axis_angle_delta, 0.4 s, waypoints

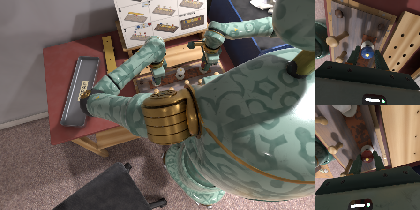R 394 -33 69, 1 0 -100, 100 -8 1, 33. L 377 209 69, 0 1 -100, 99 10 0, 43. Base. Camera -84 284 865, 38 -6 -92, -22 -98 -3

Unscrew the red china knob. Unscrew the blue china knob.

right position: 0.0 0.0 0.0; rotation: 0.02 -0.17 0.98 0.5; gripper: 0.0
left position: 0.0 0.0 0.0; rotation: -0.11 0.01 0.99 0.4; gripper: 0.0
base: 0.0 0.0 0.0
